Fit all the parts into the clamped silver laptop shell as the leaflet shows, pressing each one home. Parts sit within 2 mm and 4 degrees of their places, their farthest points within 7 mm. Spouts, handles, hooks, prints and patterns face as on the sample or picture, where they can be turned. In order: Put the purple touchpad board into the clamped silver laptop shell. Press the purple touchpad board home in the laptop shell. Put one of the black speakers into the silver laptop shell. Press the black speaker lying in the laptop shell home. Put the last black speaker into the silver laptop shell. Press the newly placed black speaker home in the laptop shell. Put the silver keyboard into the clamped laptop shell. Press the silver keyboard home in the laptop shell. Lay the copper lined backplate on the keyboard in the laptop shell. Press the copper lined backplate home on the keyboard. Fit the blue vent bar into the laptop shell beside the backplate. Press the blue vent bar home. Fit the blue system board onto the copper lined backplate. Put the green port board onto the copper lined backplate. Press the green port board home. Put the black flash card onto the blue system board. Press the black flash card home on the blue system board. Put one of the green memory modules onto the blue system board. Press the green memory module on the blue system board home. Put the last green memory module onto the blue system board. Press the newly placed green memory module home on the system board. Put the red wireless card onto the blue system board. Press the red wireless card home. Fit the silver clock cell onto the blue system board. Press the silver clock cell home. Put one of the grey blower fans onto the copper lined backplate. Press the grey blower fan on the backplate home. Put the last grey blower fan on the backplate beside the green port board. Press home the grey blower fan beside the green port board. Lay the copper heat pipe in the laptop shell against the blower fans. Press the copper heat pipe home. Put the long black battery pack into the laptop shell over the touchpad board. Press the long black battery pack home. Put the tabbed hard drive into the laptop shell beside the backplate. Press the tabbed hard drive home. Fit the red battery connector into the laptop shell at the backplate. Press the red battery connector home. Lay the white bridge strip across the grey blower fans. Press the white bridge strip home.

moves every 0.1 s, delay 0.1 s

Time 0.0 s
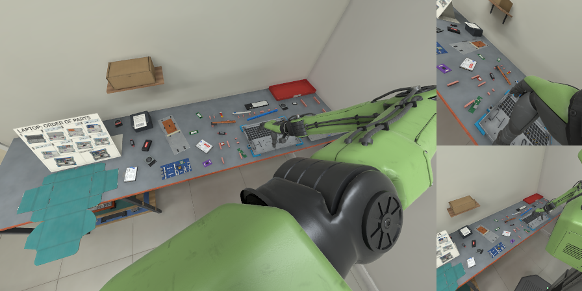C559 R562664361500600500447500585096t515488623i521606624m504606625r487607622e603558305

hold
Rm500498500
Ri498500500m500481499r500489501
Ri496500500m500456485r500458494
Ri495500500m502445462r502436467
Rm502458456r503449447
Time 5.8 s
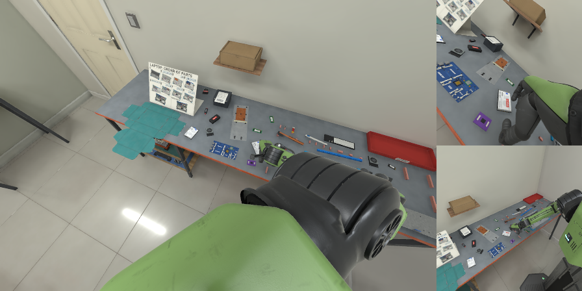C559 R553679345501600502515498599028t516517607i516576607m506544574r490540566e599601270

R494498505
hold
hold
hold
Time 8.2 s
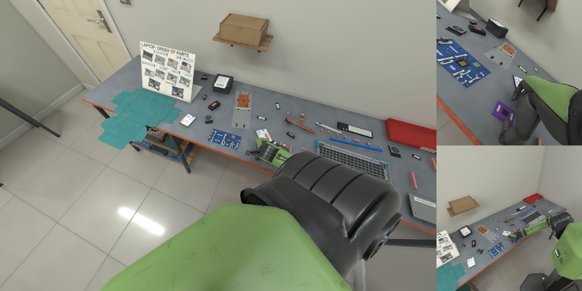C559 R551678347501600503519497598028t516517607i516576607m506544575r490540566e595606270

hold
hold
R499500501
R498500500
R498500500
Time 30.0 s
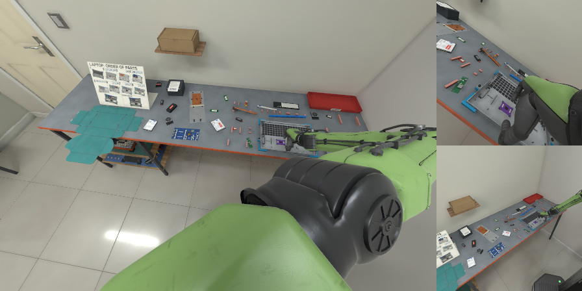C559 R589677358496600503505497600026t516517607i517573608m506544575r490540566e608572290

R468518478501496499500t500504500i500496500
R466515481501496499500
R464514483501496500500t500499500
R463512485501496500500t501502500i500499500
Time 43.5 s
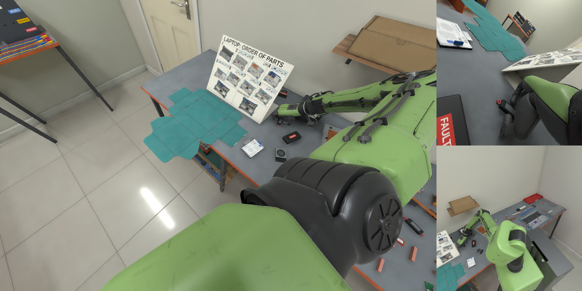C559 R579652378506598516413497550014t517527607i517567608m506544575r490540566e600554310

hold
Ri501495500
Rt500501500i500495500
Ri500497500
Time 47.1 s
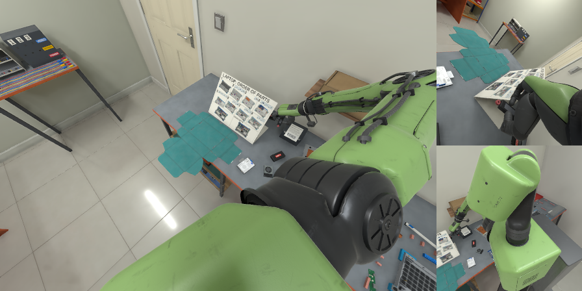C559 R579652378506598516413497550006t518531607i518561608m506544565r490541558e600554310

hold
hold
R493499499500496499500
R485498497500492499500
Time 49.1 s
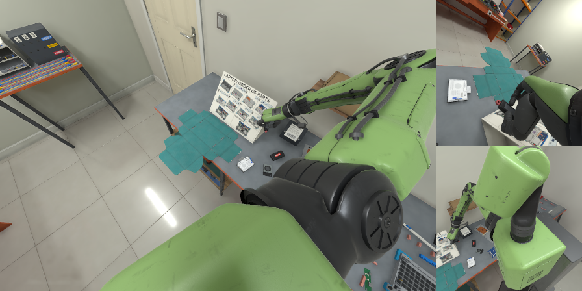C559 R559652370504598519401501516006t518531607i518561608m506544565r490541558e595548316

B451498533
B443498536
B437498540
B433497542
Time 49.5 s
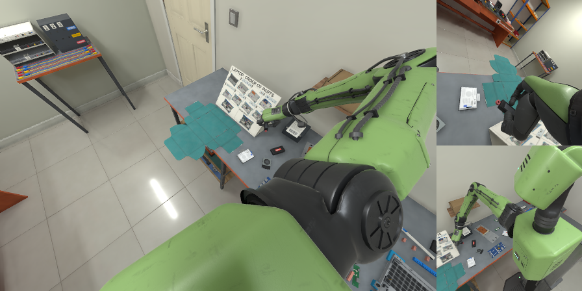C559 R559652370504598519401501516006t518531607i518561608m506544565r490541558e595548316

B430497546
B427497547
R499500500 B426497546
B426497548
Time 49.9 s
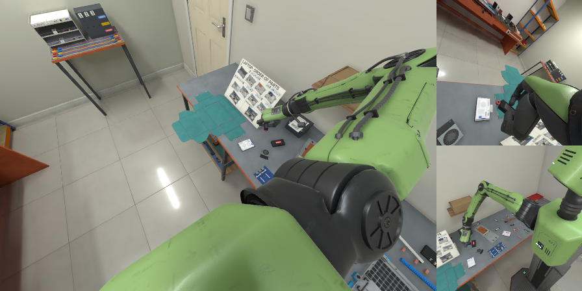C559 R559652370504598519401501516006t518531607i518561608m506544565r490541558e595548317

B428497547
B431497544
B436497542
B441497537
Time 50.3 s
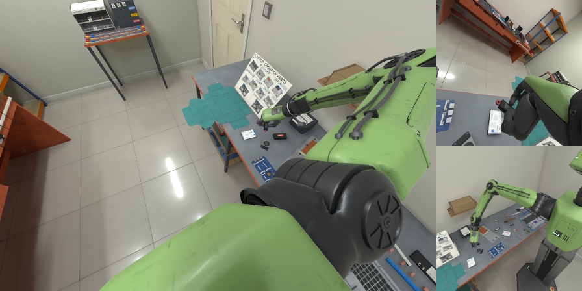C559 R559651371504598519401501516006t518531607i518561608m506544565r490541558e594548319

B448498533
R500500501 B455498527
B464499522
R500501501 B473499516
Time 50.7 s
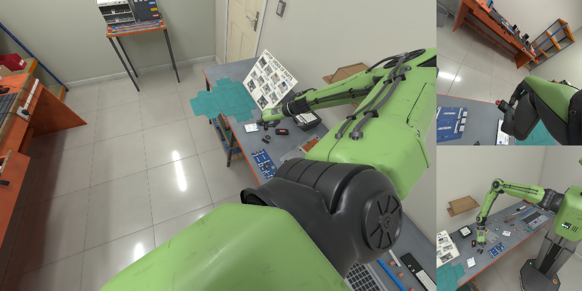C559 R559651371504598519401501516006t518531607i518561608m506544565r490541558e594548318

R500501501 B483499510
B492499505
B494499500
B489499495
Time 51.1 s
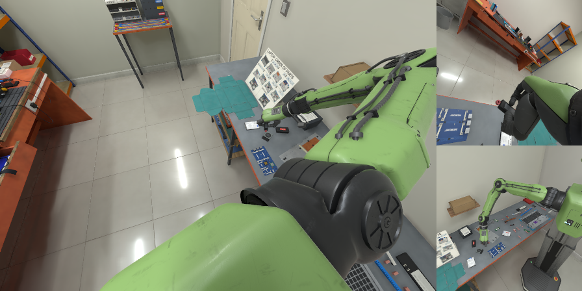C559 R559652370504598519401501516006t518531607i518561608m506544565r490541558e595548317

B478499491
B468500484
B459500477
R504498496 B451501473
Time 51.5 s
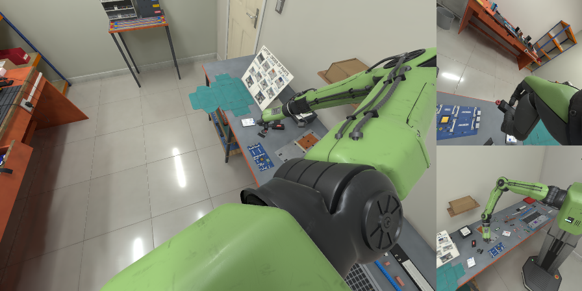C559 R559652370504598519401501516006t518531607i518561608m506544565r490541558e595548317

B444501471
B438502468
B433502466
B429503465
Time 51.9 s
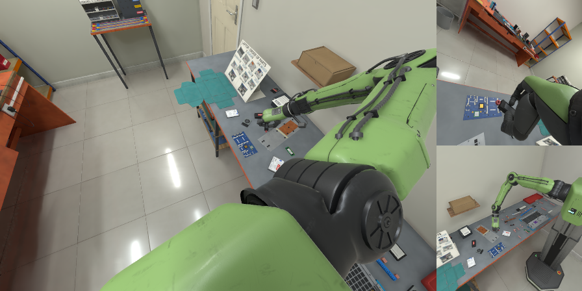C559 R560652370504598519401501516006t518531607i518561608m506544565r490541558e595548316

B427503464
B426503464
B427503466
B428503467
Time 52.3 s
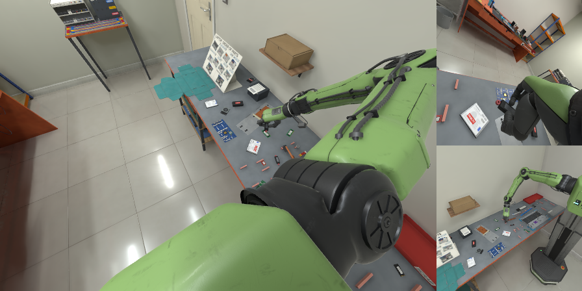C559 R559652370504598519401501516006t518531607i518561608m506544565r490541558e595548317

B431503469
B435503471
B440502474
Rt499503498i501495498m500501499r500501500 B447502478
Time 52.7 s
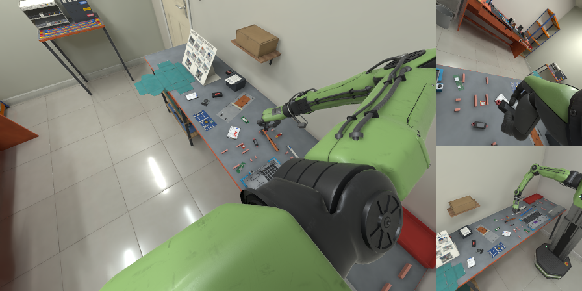C559 R559652370504598519401501516006t518531607i518561608m506544565r490541558e594548317

B455501482
R497500502 B464501485
B473501489
B482501492
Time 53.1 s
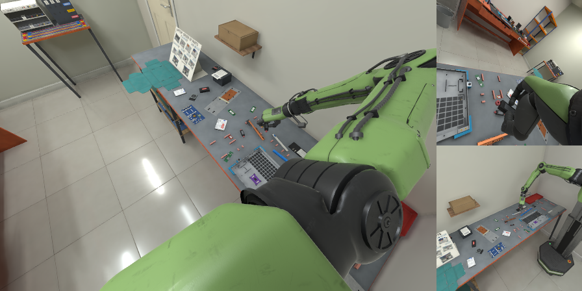C559 R559652371504598519401501516006t517532606i519561608m506545564r490542558e594548318

hold
hold
hold
hold
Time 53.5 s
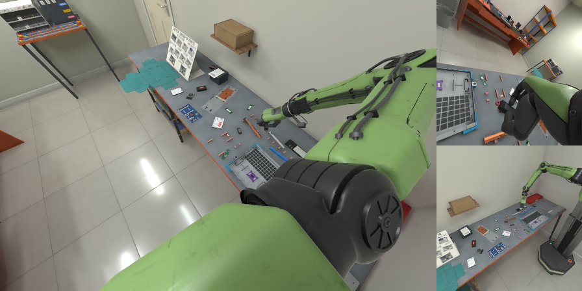C559 R559652370504598519401501516006t517532606i519561608m506545564r490542558e595548317

R500500499
hold
hold
hold
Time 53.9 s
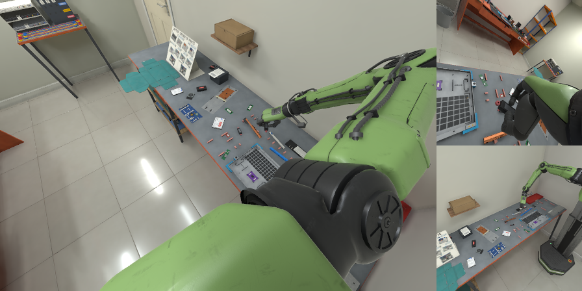C559 R559652370504598519401501516006t517532606i519561608m506545564r490542558e595548317

hold
R492500496500496500500 B500500500
R484499489500491500500
R474498483499486500500
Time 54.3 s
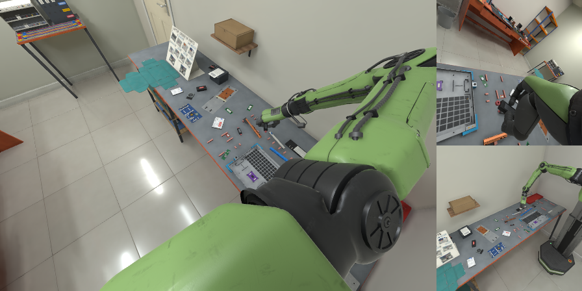C559 R556652368503598519401501510006t517532606i519561608m506545564r490542558e594547318

R468498479499483499500
R466498476499481499500
R467498473499481500500
R469497471499481501500
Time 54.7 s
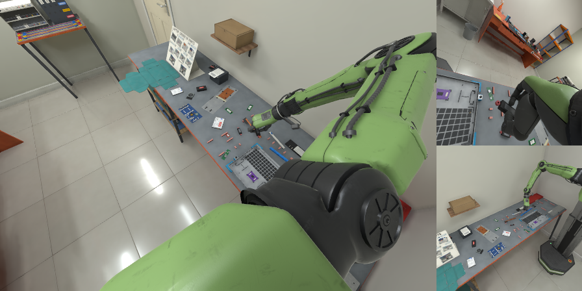C559 R543651359499598518401502485006t517532606i519561608m506545564r490542558e589543323

R471496470499481501500
R472496468498481501500
R473496467498481501500
R475496466498481501500
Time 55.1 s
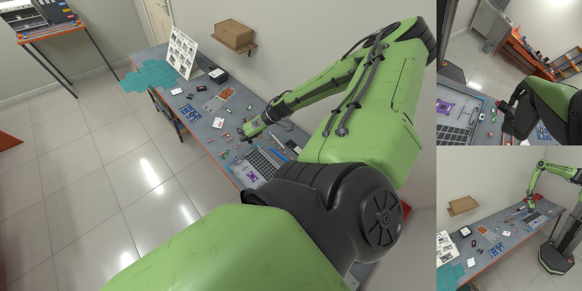C559 R531650346493599516409500459006t517532606i519561608m506545564r490542558e582539328

R477495466498481501500
R482495470498484501500
R487496477498488501500
R494497487499494501500
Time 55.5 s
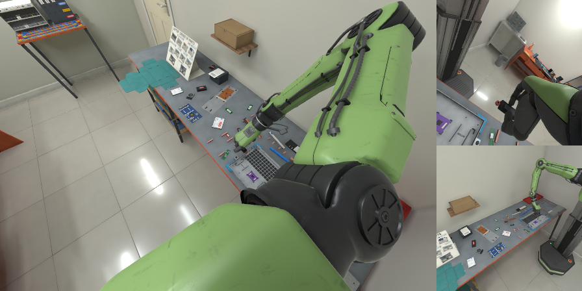C559 R524648334489599511420498440006t517532606i519561608m506545564r490542558e575536332

R498499495
hold
hold
R500497500498502501500
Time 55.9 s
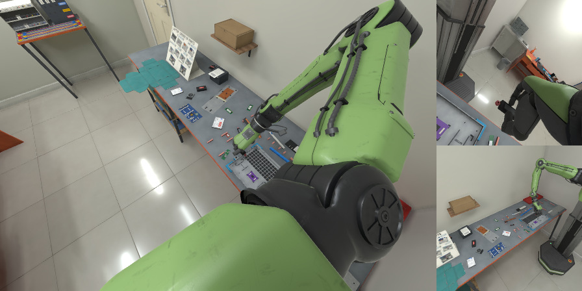C559 R523648332488599511421498438006t517532606i519561608m506545564r490542558e575536332

R499496500497504503500
R499497500498504502500
R500499500499502501500
hold
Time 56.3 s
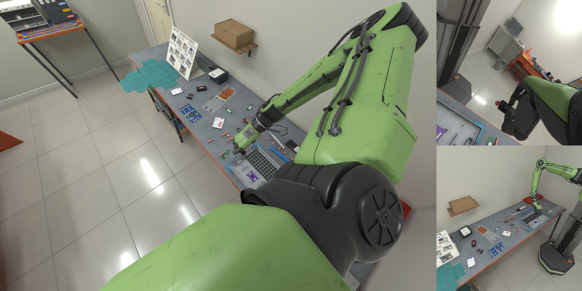C559 R523647332487599509419494442006t517532606i519561608m506545564r490542558e577537331

hold
hold
R500503499
R500508499e500508500
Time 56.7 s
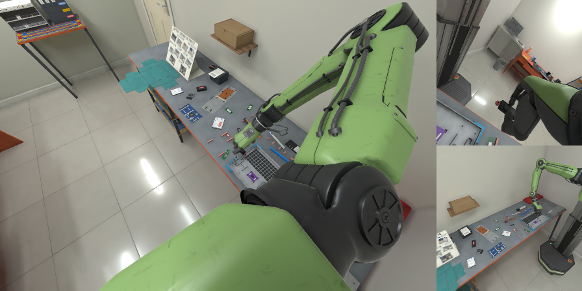C559 R523647332486599509419494442006t517532606i519561608m506545564r490542558e578537330

R500513500e500514500
R499518500e499518500
R499523500e500522500
R499528500e500525500
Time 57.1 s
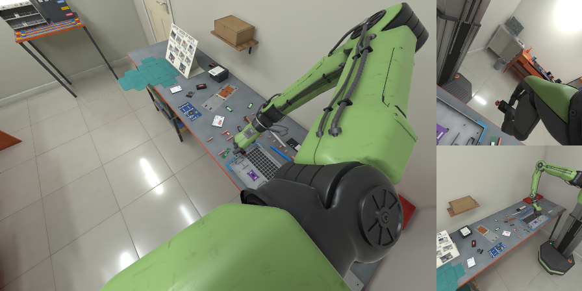C559 R523647332486599509419494442006t517532606i519561608m506545564r490542558e577537330

R500529500e500525500
R499528501t501502499e500524500
R498527501e500524500
R498526501e500523500
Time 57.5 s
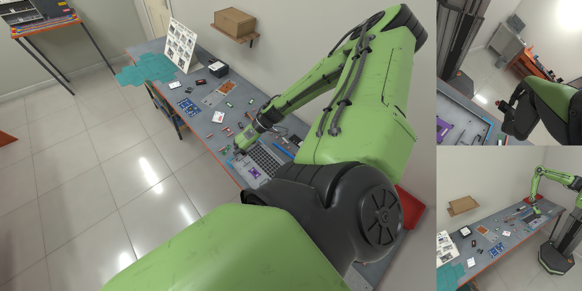C559 R523648332487599509419495442007t518531607i519561608m506545564r490542558e577537331

R498526501e500523500
R498525501e500523500
R498527501e500523500
R498526501e500523500
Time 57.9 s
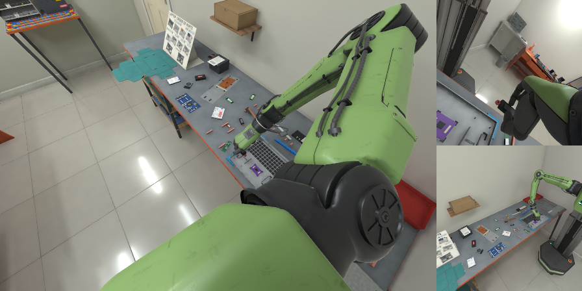C559 R523648332487599509419495442007t518531607i519561608m506545564r490542558e577537330

R498526501e500523500
R498526501e500523500
R498526501e500523500
R498527501e500524500
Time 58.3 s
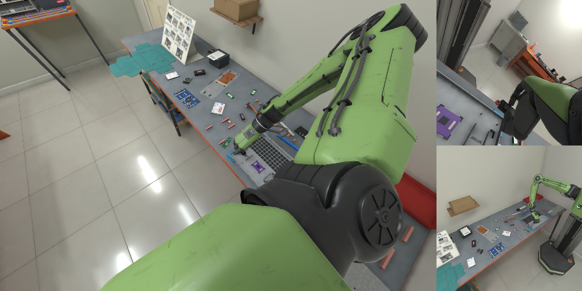C559 R524648332487599509419495442007t518531607i519561608m506545564r490542558e577537331

R498526501e500524500
R498526500e500524500
R498525500e500523500
R498522501e499522500
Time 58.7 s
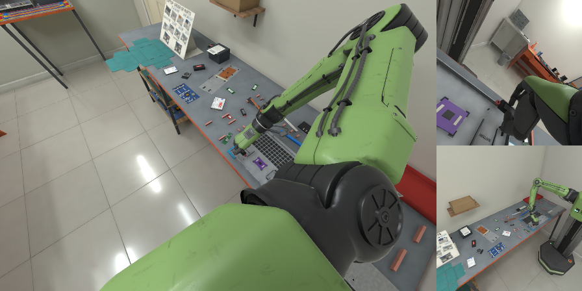C559 R523648332487599509419495442007t518531607i519561608m506545564r490542558e578537330

R498516501e499518500
R499509501e499511500
hold
R500500499
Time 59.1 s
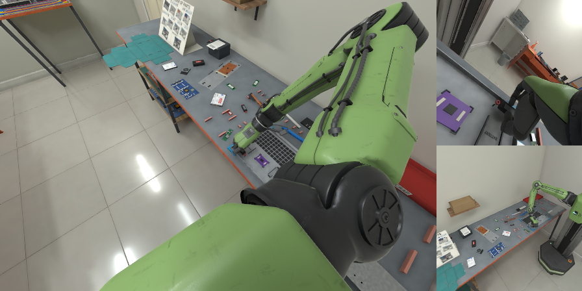C559 R523647332486599508419494442007t518531607i519561608m506545564r490542558e577536330

R500500499
hold
hold
R500501500501498499500
R499501499501496499500
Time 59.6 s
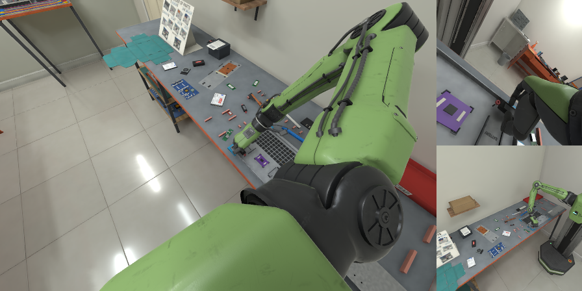C559 R523647332487599509419494441007t518531607i519561608m506545564r490542558e577537331

R499501499501496499500
hold
hold
hold
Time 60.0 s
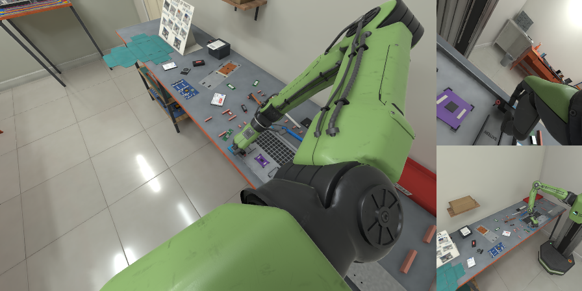C559 R523647332487599509422496438007t518531607i519561608m506545564r490542558e575536332

R500502500
R500505500e500506500
R500508500e500508500
R500506500e499507500
hold
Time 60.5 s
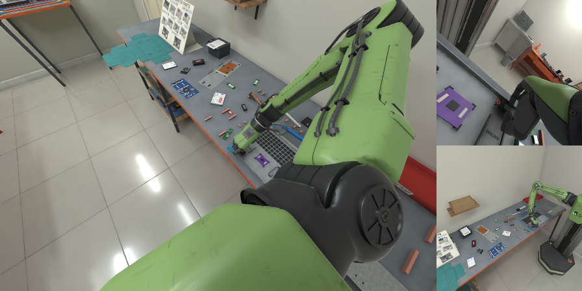C559 R523647332487599509421496438007t518531607i519561608m506545564r490542558e575536332

hold
Rt499502499
Rt500501499i500498499
Rt500499500i500501500
Rt500498500i500502500
Rt500496500i500503500
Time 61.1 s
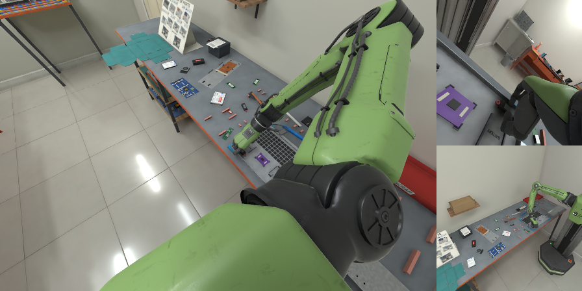C559 R523647332487599509422496438008t518530607i519562608m506545564r490542558e575536332

Rt500495501i500504500
Rt499497500i499505500m500499503r500499503
Rm500500506r500499505
Ri498504500m500500506r500498506
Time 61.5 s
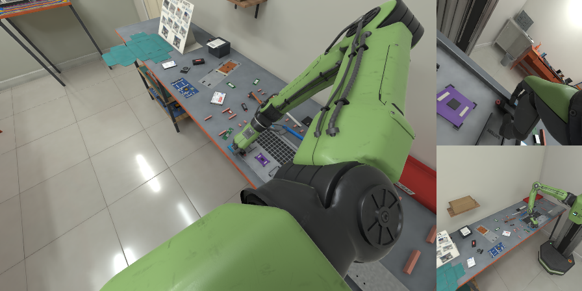C559 R523647332487599509422496438013t518526607i518565607m506544567r490541560e575536332

Ri498504501m500500506r500499505
Ri498504501m500499505
Ri499505502r500500502
hold
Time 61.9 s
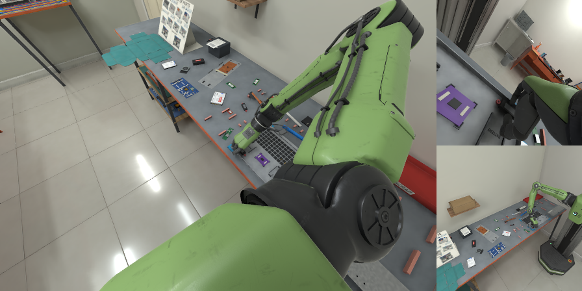C559 R523647332487599509422496438013t518526607i518565607m506543574r490540566e575536332

hold
R499496499i498506502
R498490499e499490500
R499483499i499503501e499483500
R500481500i500498499e500481500
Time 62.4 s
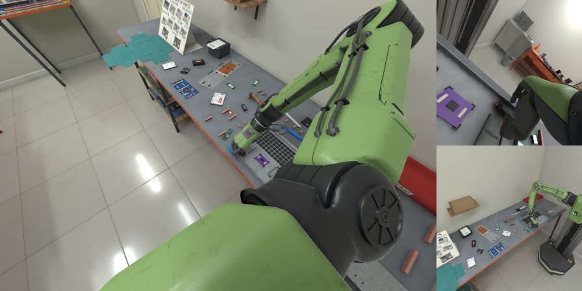C559 R523647332487599509422496438016t518526607i517571609m506543574r490540566e575536332

R501486500i501497499e500486500
hold
R500499500
Ri500499500
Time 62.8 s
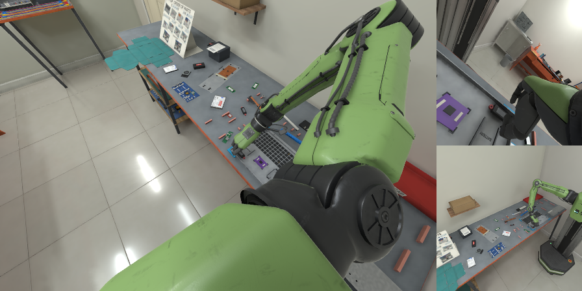C559 R523647332487599509422496438015t518526607i517568608m506543574r490540566e575536332

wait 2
Rt501501500i500502501
Rt520511503i499515507m499500511r500499504
Rt540529497i500542508m498520541r499503526
Rt546547485i506563495m497570549r496539552
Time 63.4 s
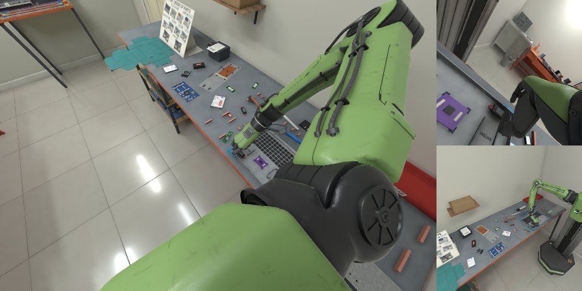C559 R523647332487599509421495438013t537536610i516585616m505544590r490539573e575536332

Rt529557471i509557482m499603519r493592536
Rt499553468i508530485m500585491r494597507
Rt488534478i505510492
Rt494514487i502501500m500510492r499521486
